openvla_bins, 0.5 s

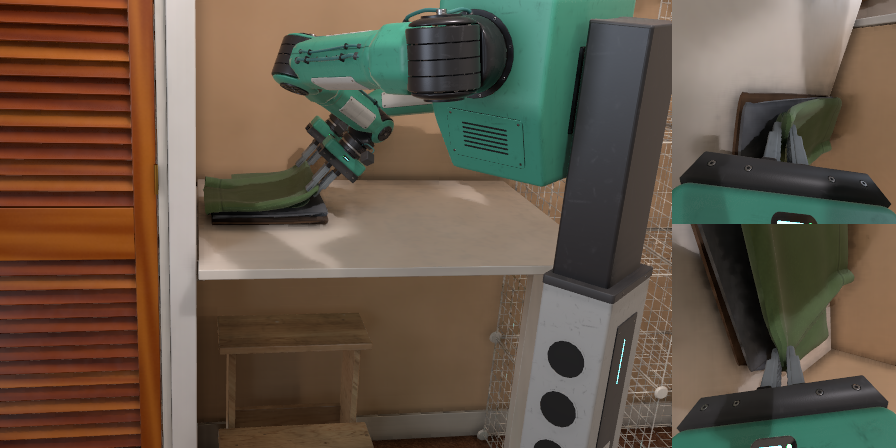R -87 -154 2082, -68 72 14, -72 -60 -35, 8. L -54 -82 1881, -68 72 13, -71 -61 -35, 9. Base. Camera 620, 5 -94 -33

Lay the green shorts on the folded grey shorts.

128 129 129 128 128 129 14 128 129 129 128 128 129 14 128 128 128
